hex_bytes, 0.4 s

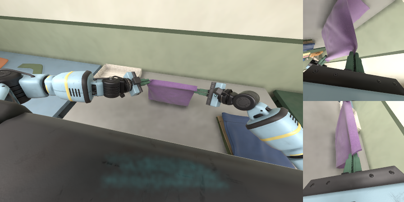R 254 410 390, -58 45 68, 14 -76 63, 2. L -25 382 437, 70 37 61, -39 -51 76, 3. Base. Head 12 52. Camera 626, 0 79 62, 100 0 0

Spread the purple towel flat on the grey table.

84F4E67BF8207EE830FED9975347178588829B6FFF800800800800800
